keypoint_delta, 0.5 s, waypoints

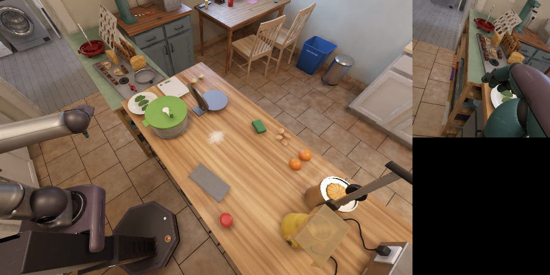R -545 600 449, -31 94 9, -35 -21 91, 96, tips 15 -12 123, 21 106 124, 4 106 125, -13 107 122, -28 104 102. Base. Camera 1852, -2 85 53, 100 2 0

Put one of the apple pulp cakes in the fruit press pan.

R501500499499500501500500501t500500500 B559515495
